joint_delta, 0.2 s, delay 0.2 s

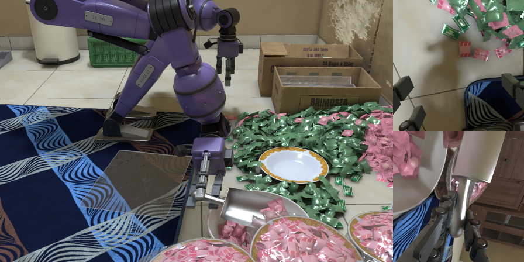R joints 42 57 -57 61 5 -89 78, 288 -680 165, -17 -96 -24, -16 -21 96, 19. L joints 33 19 -21 110 6 -91 33, 400 100 165, 0 0 -100, 0 -100 0, 128. Torso joints 19. Camera 276 -1444 745, 0 88 -47, 100 0 0

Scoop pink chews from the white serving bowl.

R493502503515489484525481
